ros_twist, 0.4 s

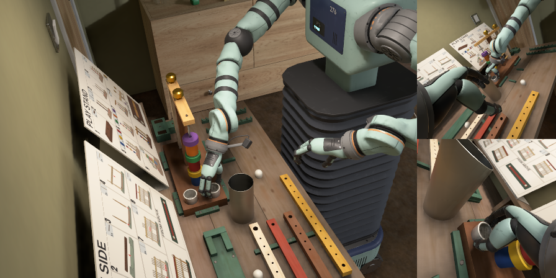R 519 188 44, 4 10 -99, 77 63 9, 33, tips 13 15 104, 18 61 105, 3 60 105. L 295 332 203, 9 -34 -93, -86 44 -25, 51, tips 12 -7 105, 18 -71 105, 4 -71 105. Base. Camera 691 941 882, -18 -75 -64, -95 30 -9

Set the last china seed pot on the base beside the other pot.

right_twist: {linear: {x: 0.000, y: 0.001, z: 0.001}, angular: {x: 0.00, y: 0.00, z: 0.00}}
right_gripper: {position: 0.036}
right_thumb: {thumb_x: -0.002, thumb_y: -0.029, thumb_z: 0.004}
right_index: {index_x: 0.000, index_y: 0.024, index_z: 0.003}
right_middle: {middle_x: -0.001, middle_y: 0.010, middle_z: 0.002}
left_twist: {linear: {x: 0.000, y: 0.000, z: 0.000}, angular: {x: 0.00, y: 0.00, z: 0.00}}
left_gripper: {position: 0.051}
left_thumb: {thumb_x: 0.000, thumb_y: 0.000, thumb_z: 0.000}
left_index: {index_x: 0.000, index_y: 0.000, index_z: 0.000}
left_middle: {middle_x: 0.000, middle_y: 0.000, middle_z: 0.000}
cmd_vel: {linear: {x: 0.000, y: 0.000}, angular: {z: 0.000}}
